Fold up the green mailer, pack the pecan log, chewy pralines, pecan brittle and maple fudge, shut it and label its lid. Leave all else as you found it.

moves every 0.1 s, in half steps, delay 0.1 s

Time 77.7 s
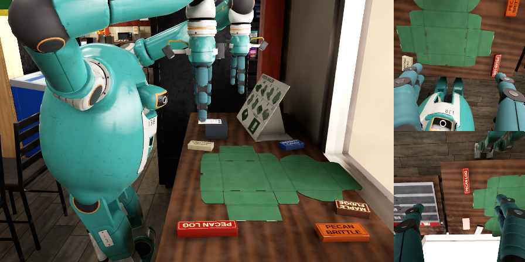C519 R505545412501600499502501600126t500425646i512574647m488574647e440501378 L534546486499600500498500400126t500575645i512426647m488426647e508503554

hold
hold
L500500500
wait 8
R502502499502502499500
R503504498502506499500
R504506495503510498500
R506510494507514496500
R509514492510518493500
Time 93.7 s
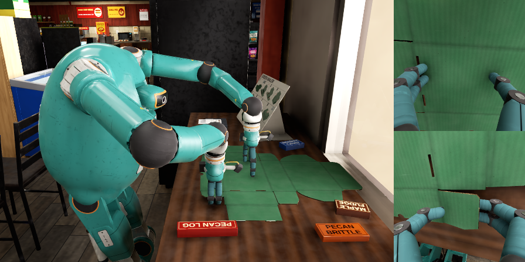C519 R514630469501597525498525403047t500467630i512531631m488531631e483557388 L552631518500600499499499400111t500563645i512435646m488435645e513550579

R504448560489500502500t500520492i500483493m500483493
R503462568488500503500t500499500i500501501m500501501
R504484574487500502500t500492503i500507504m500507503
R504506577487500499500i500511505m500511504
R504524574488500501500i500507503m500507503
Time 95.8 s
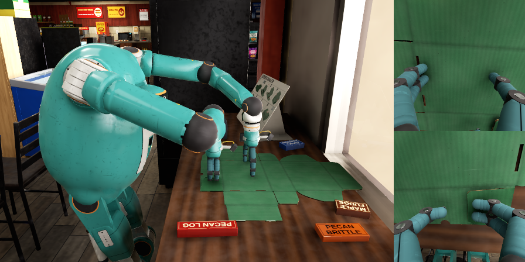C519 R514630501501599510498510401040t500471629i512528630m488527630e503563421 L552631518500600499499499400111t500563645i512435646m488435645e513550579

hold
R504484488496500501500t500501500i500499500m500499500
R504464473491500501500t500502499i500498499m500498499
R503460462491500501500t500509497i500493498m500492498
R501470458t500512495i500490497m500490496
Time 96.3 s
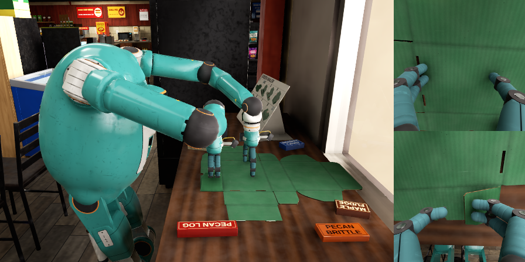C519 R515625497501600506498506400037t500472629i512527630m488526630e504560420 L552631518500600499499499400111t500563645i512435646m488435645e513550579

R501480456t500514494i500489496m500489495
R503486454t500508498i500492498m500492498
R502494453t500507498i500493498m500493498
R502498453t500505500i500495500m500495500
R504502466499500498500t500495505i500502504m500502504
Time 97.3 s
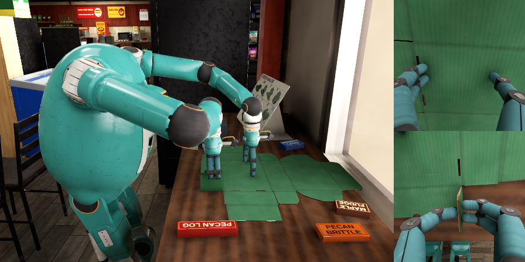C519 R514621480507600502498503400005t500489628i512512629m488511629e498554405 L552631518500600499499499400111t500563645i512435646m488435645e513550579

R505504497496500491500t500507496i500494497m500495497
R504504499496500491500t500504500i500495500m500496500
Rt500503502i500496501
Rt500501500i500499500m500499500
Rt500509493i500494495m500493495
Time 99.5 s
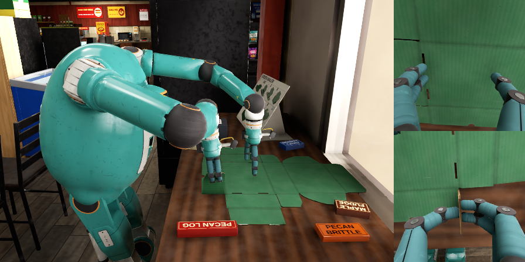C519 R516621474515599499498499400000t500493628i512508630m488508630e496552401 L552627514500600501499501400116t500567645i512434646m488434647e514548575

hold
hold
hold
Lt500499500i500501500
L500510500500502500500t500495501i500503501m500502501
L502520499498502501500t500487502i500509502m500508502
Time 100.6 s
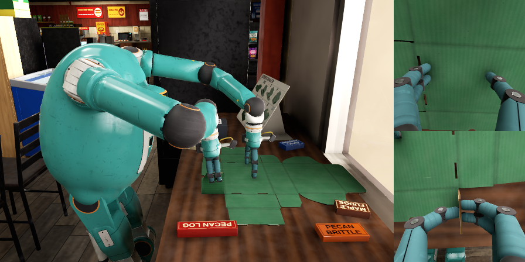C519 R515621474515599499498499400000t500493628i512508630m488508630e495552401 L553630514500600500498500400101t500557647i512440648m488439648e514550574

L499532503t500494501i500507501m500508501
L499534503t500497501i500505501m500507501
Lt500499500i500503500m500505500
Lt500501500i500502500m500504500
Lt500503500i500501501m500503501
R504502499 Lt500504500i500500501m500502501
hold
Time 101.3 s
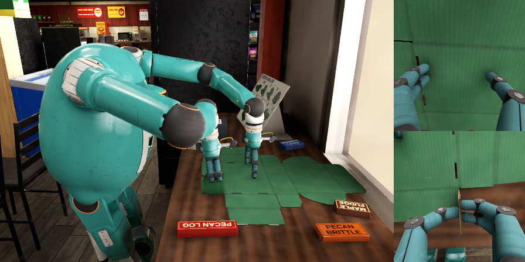C519 R515621474515599499498499400000t500493628i512508630m488508629e495552401 L553631514500600499498499400103t500558646i512439646m488437646e514550573

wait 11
Rt500513490i500489493m500488493
Rt500505497i500496498m500496498 L499536503
Rt500499500i500501500m500501500 Lt500505500
Rt500498500i500502500m500502500
Rt500496500i500503500m500503500 Lm500502501
Rt500496500i500504500m500504500
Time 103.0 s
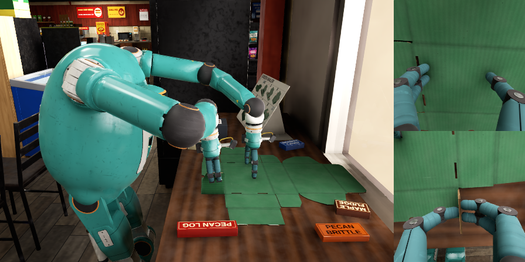C519 R515621474514599499498499400002t500491628i512510630m488510630e496552401 L553631514500600499498499400103t500557646i512438646m488436646e514550573

Rt500493500i500505500m500505500
Rt500495501m500503501 Lm500501500
Ri500502501 Li500499500
hold
R507502500t500496501i500504501m500504500 Lt500506500
R527502501501500504500t500491501i500508500m500508500
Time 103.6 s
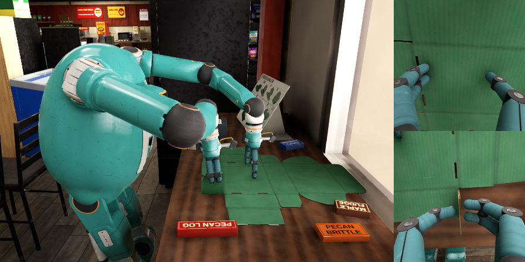C519 R515621474514599499498499400013t500485629i512515631m488515631e496553401 L553631513500600499498499400103t500557646i512438646m488436646e514550574

R547502502500500507500m500508500
R560502503501500509500t500495500
R565502500501500509500i500502500m500502500
R569500487504500509500t500494501i500506500m500506500
R570500472508500509500t500494500
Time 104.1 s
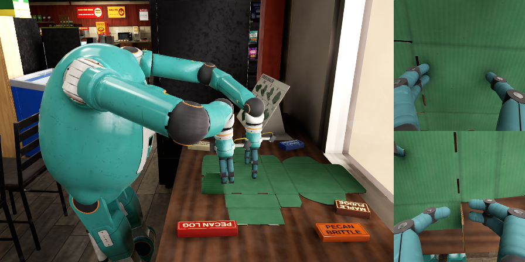C519 R526621475508600499498499400029t500476630i512522631m488523631e498552404 L553631514500600499498499400103t500557646i512438646m488436646e514550574

R567502453511500509500
R564502440511500509500
R572496449
R583490466504500502500
R588490477503500501500
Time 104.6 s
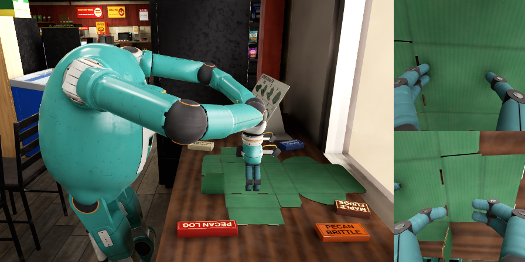C519 R544620464501600507498507400041t500470629i512528631m488528631e497550402 L553631514500600499498499400103t500557646i512438646m488436646e514550574

R588496477t500498500i500503500m500503500
R585502479502500499500
R578508484503500498500t500498500
R560526489
R543542493
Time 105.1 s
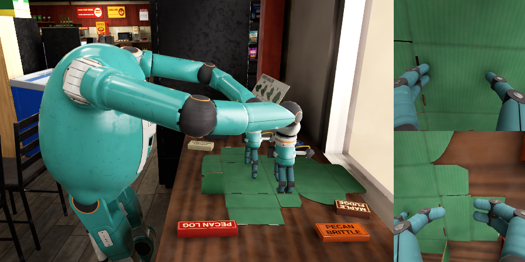C519 R566619459500600510498510400045t500469629i512530631m488530631e503551413 L553631514500600499498499400103t500557646i512438646m488436646e514550574

R525552495
R517552496
R509536499
R504516499
hold
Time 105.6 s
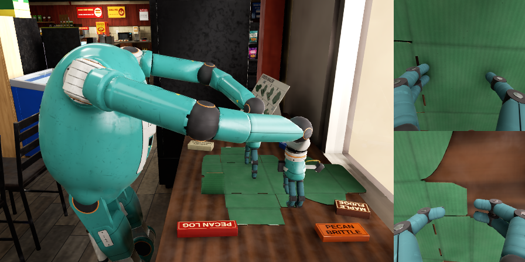C519 R572630458501599510498510401046t500468629i512531631m488531631e505556421 L553631514500600499498499400103t500557646i512438646m488436646e514550574

hold
hold
R504504499
R507504500
hold
R506502501
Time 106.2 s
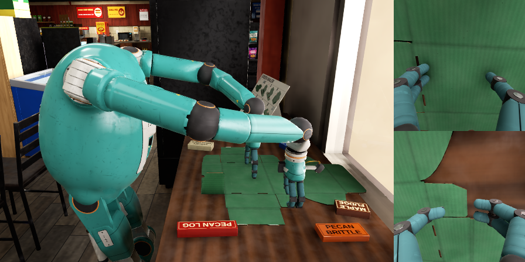C519 R572630458501600510498510401046t500468629i512531631m488531631e506556421 L553631514500600499498499400103t500557646i512438646m488436646e514550574

hold
hold
R506516501
R508528502
R507528503
R506518506
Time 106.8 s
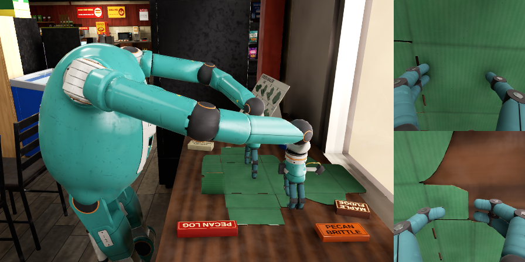C519 R573632458501599510498510401046t500468629i512531631m488531631e506557423 L553631514500600499498499400103t500557646i512438646m488436646e514550574

R504510509
R503506512
R505504514
R505504511
R504504507
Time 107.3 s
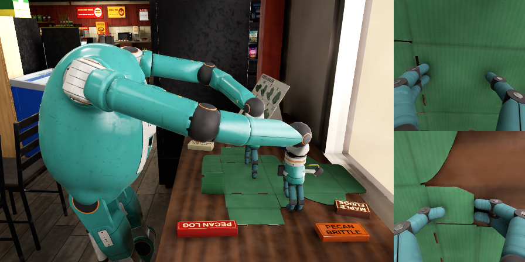C519 R573634461501600510498510401046t500468629i512531631m488531631e506558426 L553631514500600499498499400103t500557646i512438646m488436646e514550574

R503504505
hold
hold
R503498483m500498500
R503494469i500498500
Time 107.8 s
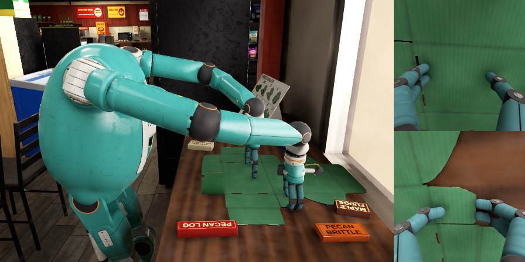C519 R573634461501600510498510401047t500468629i512532631m488532631e507558426 L553631514500600499498499400103t500557646i512438646m488436646e514550574

R502500477i500499500
R503508498
R506514508
R506514508
R504510509
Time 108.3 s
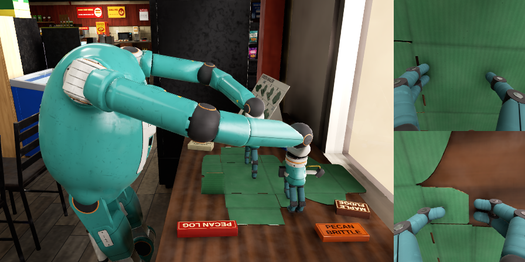C519 R573634459501599510498510401046t500468629i512531631m488531631e506558424 L553631514500600499498499400103t500557646i512438646m488436646e514550574

R503510512
R503508515 L499538503
R503508515i500501500m500501500
hold
Rm500500501
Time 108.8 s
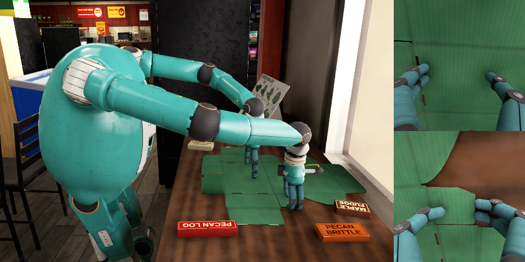C519 R573634461501600509498509400046t500468629i512531630m488531630e506558426 L553631514500600499498499400103t500557646i512438646m488436646e514550574

Rm500499501
Ri500499501
R503508501m500498501
R502500489i500498501
R502492477m500498501
R503496483i500499500
R504506499
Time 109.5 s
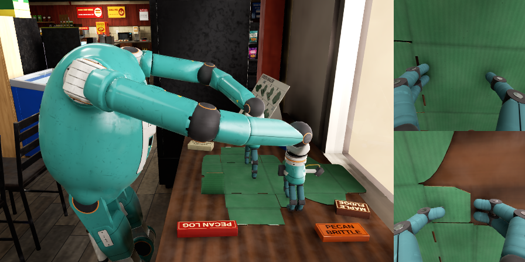C519 R573633458501600510498510400046t500468630i512531631m488531631e506558424 L553631514500600499498499400103t500557646i512438646m488436646e514550574

R504514509
R506514508m500501500
R506510508
R503510512i500501500m500501500
R503510515
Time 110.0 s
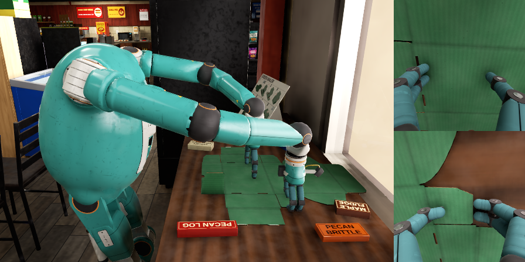C519 R573634460501600510498510401046t500468630i512530631m488531630e506558426 L553631514500600499498499400103t500557646i512438646m488436646e514550574

R503510515
R503508512
hold
Ri500497500m500497500
R503510508m500496500
R503508508i500496500m500495501
R504502509
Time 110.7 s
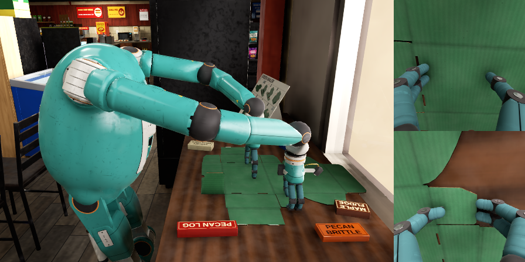C519 R573634462501600509498509400049t500468630i512534631m488534630e507558427 L553631514500600499498499400103t500557646i512438646m488436646e514550574

R502494511504500502500i500495500m500494501
R502486511506500501500
R503478512507500500500i500494499m500493499
R504470517510500501500i500493498m500492498
R503464522513500501500
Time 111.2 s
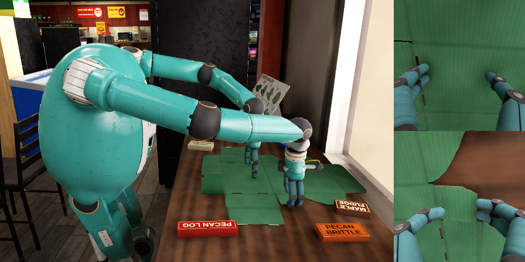C519 R573630462501599512497512401049t500468630i512534632m488534632e507557425 L553631513500600499498499400103t500557646i512438646m488436646e514550574

R504460531512498499500m500491497
R502468532512498499500i500492498
R502496511514500500500i500492498m500491497
R503526483517500500500i500493498m500491498
R503546472
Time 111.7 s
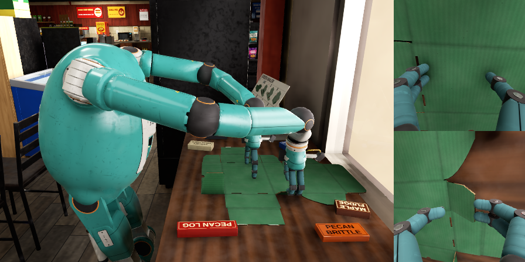C519 R573623464502598521497521402045t500468629i512530630m488530630e506554421 L553631513500600499498499400103t500557646i512438646m488436646e514550574

R501548473m500494499
R502540484i500499500m500497499
R503532493501500502500i500504501m500499500
R505520504m500505501
R505512514i500504501m500506502
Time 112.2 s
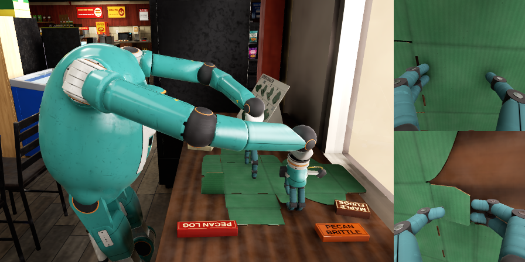C519 R573632459501597525498525403041t500468630i512527630m488525629e504559419 L553631514500600499498499400103t500557646i512438646m488436646e514550574

R504506524m500506502
R504500531t500502500i500500501m500501501
R506478544500500500500t500501500i500496499m500496499
R507454560497498499500t500507499i500488497m500488497
R506446578494498502500t500513496i500481494m500480494 L499536503
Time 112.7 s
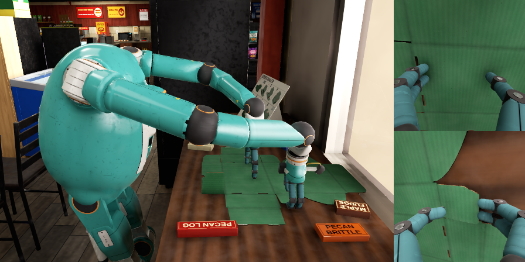C519 R574629464502597524497524403051t500469629i512537631m488537631e505559422 L553631514500600499498499400105t500557646i512436646m488435646e514550574

R502458585492498503500t500513495i500481494m500480494
R500484594491498504500t500505498i500487497m500485497 L495538496
R510502583487500502500t500491503i500504504m500503504
R510512575488502501500m500509506
R507530568490502499500m500510505
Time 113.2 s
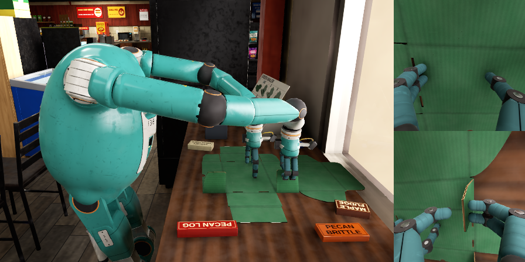C519 R574621485500599514498514401030t500476628i512523629m488524629e510552437 L553631514500600498498498400105t500556646i512434645m488433645e514550574

R505550557i500503501
R506558544m500504501
R506542523500500500500m500502500
R504518507m500500499
Rm500498500
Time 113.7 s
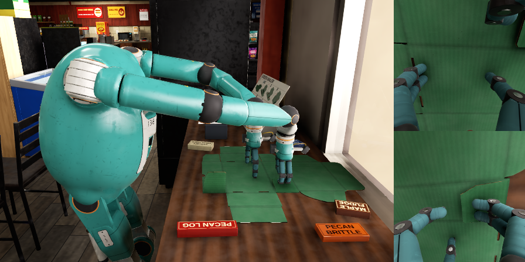C519 R575631497500599510497510401042t500471629i512528631m488532632e510556457 L553631514500600498498498400105t500556646i512434645m488433645e514550574

Rm500498500
Rm500498500
Rm500498499
Rm500497499
hold
hold
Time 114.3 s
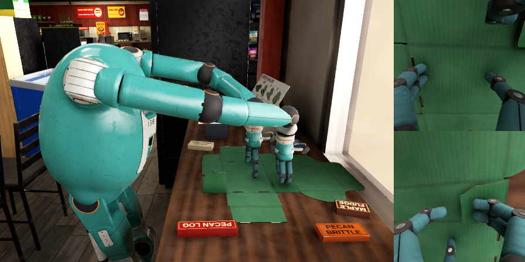C519 R575631497501599510497510401041t500471629i512528631m488529631e510556457 L553631514500600498498498400105t500556646i512434645m488433645e514550574

R503470491
R503438479m500499500
R502422467
R496428459504500502500
R489438440501500502500m500501500
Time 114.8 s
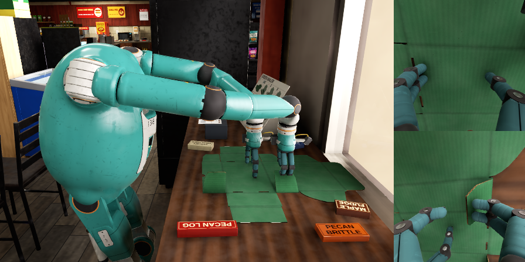C519 R575620493501600510498510401040t500471629i512528631m488527631e512551447 L553631514500600498498498400105t500556646i512434645m488433645e514550575

R478450421
R466474410
R456494406
R449506409
R442508414
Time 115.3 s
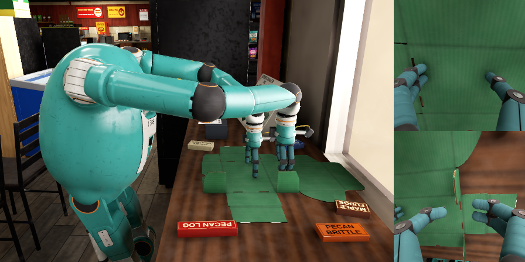C519 R567609472502599510498510401041t500471629i512528631m488528631e507545420 L553631514500600498498498400105t500556646i512434645m488433645e514550574

R439516413
R441526409
R443536408499500503500
R446544416t500497500i500503500m500503500
R454556432
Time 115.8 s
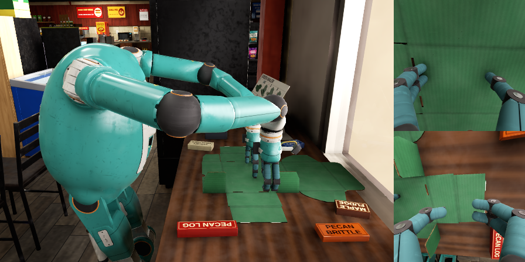C519 R550613448502599510497510401041t500471629i512528631m488528631e492545395 L553631514500600498498498400105t500556646i512434645m488433645e514550574

R464568450m500502500
R477574470
R490568485
R498542494
hold
